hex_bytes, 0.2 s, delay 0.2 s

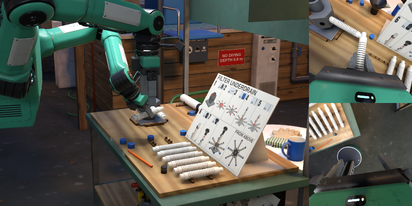R -21 344 1248, 0 100 0, 20 0 -98, 110. L -28 569 1790, 49 78 40, 66 -3 -75, 22. Base. Camera 698, 0 28 96, 100 1 0

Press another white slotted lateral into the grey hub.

8037FA7FF8008008000008236318FB9207AB6D0FEE800800800
